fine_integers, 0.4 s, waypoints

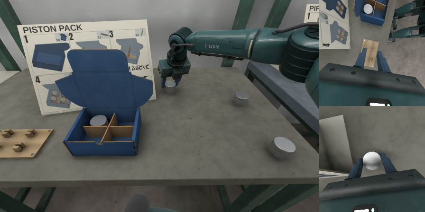R 645 -123 858, 34 7 -94, 18 -98 0, 52. L 430 363 1032, -6 -42 -90, -99 12 1, 30. Base. Head -7 40. Camera 113 -11 1192, 76 -10 -65, -13 -99 0
64466,-12311,85833,-30463,-2757,-5358,5170,43031,36311,103248,18473,-20753,4096,3020,0,0,0,-1265,7035

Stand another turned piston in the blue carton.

64419,-12308,86485,-30467,-2759,-5354,3898,43031,36312,103248,18473,-20752,4096,3020,-14,20,0,-1246,7027
